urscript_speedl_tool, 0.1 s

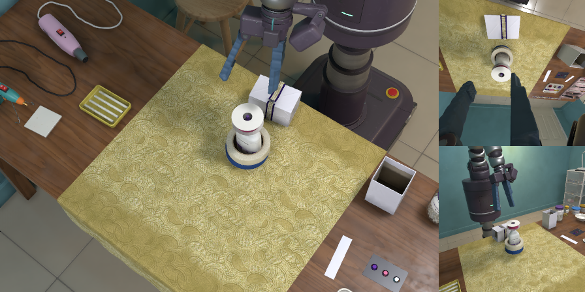R 40 1190 791, -8 95 -31, 96 -1 -27, 94. Camera 1448, -5 88 47, 100 6 0

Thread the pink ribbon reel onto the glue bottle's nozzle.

speedl(in_tool([0.023, -0.003, -0.054, 0.00, 0.00, 0.00]), a=5)
rq_move(48)
